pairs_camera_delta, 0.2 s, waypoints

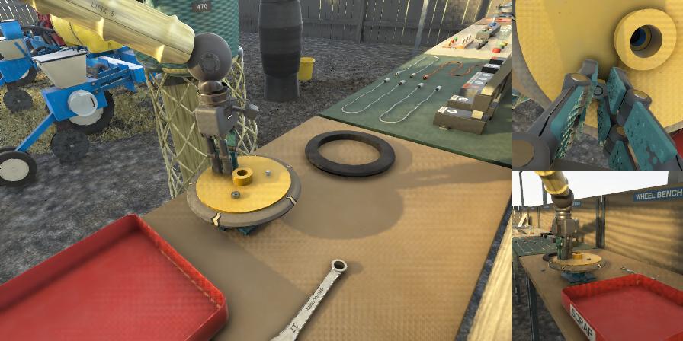R -72 -16 672, 7 83 56, -37 54 -76, 12. Base. Camera 462, -7 -83 -55

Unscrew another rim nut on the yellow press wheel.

position x=+0 y=+0 z=-1 grip=+12 | base forward=+0 left=+0 turn_left=+0.0
